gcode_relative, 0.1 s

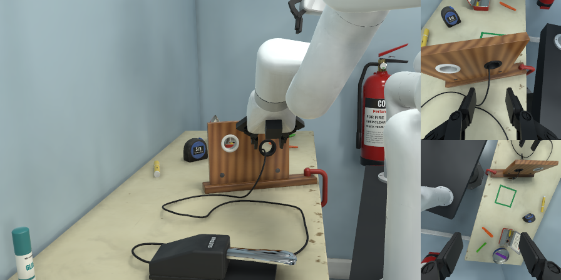R 302 -270 374, 7 23 -97, 88 44 17, 89. L 357 75 142, 22 -66 -72, -95 -32 0, 50. Camera 121 1081 373, 34 -91 -22, -94 -34 -4

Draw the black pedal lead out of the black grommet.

T2 G91 G1 X2.6 Y-8.7 Z-4.6 A0.0 B0.0 C2.8 S50.5
